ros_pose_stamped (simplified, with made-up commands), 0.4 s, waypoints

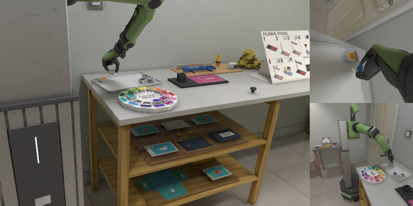R 412 -479 72, 32 -29 -90, 69 73 1, 18, tips 15 24 124, 15 68 125, 7 45 63, -10 43 56. Base. Camera -940 90 488, 78 -49 -38, -51 -86 6
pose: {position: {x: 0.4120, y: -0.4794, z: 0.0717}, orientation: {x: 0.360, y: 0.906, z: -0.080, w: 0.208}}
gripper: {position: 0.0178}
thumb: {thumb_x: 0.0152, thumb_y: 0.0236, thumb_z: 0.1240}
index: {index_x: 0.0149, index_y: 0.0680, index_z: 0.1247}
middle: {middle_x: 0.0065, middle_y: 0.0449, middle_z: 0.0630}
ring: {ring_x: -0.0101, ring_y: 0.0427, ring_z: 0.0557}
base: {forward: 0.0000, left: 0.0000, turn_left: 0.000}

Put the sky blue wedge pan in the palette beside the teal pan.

pose: {position: {x: 0.4062, y: -0.4685, z: 0.0717}, orientation: {x: 0.476, y: 0.846, z: -0.132, w: 0.200}}
gripper: {position: 0.0024}
thumb: {thumb_x: 0.0161, thumb_y: 0.0373, thumb_z: 0.1209}
index: {index_x: 0.0172, index_y: 0.0554, index_z: 0.1214}
middle: {middle_x: 0.0066, middle_y: 0.0449, middle_z: 0.0630}
ring: {ring_x: -0.0100, ring_y: 0.0428, ring_z: 0.0556}
